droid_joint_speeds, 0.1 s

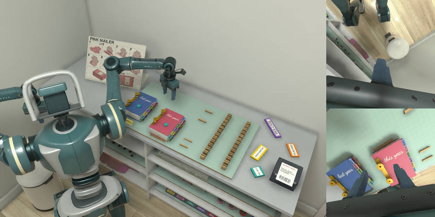R joints 111 15 72 108 -113 -95 131, 157 -578 199, 0 0 -100, -98 -21 0, 60. L joints 131 34 -112 123 -60 75 -121, 331 100 155, 0 0 -100, 34 94 0, 0. Torso joints 266. Base. Camera -882 12 1233, 64 -34 -69, -46 -89 1

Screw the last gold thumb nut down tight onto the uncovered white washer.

done
